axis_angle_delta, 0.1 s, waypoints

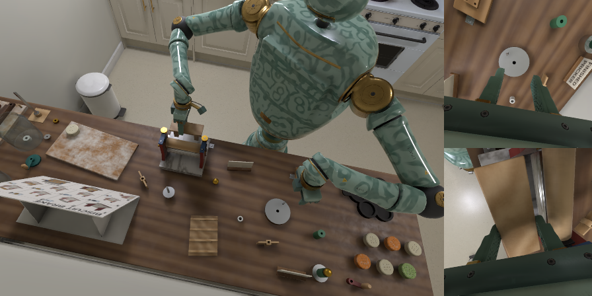R 410 -214 132, 15 12 -98, 75 64 19, 55. L 279 309 216, -6 9 -99, 60 80 4, 44. Base. Camera 709 300 1014, -36 -33 -87, -76 64 8

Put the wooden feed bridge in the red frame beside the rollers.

right position: 0.5 0.9 -1.0; rotation: -0.27 0.74 0.61 0.5; gripper: 4.5
left position: 0.0 0.0 0.0; rotation: 0.03 -0.17 0.99 0.8
base: -0.1 0.0 0.0
